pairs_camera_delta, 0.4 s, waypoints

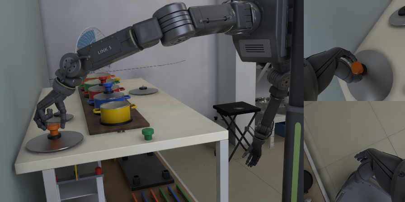R 509 321 1662, -66 74 -17, 44 55 71, 81, tips 13 -10 103, 18 89 104, 3 90 105, -11 90 102, -24 88 86. L -294 74 916, 9 97 24, 100 -7 -6, 39, tips 12 -14 104, 20 -66 105, 5 -66 105, -8 -34 49, -18 -34 44. Base. Camera 1177, -6 -97 -24

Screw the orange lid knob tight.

R: position x=+0 y=+0 z=+0 index index_x=+0 index_y=+0 index_z=+0 ring ring_x=+0 ring_y=+0 ring_z=+0 | L: position x=-2 y=-1 z=-1 rotation rx=-3.6 ry=-43.7 rz=-9.7 grip=+4 thumb thumb_x=+1 thumb_y=+2 thumb_z=+0 index index_x=+0 index_y=-1 index_z=+0 middle middle_x=+0 middle_y=-1 middle_z=+0 ring ring_x=-1 ring_y=+1 ring_z=+5 little little_x=+1 little_y=+1 little_z=+5 | base forward=+0 left=+0 turn_left=+0.0
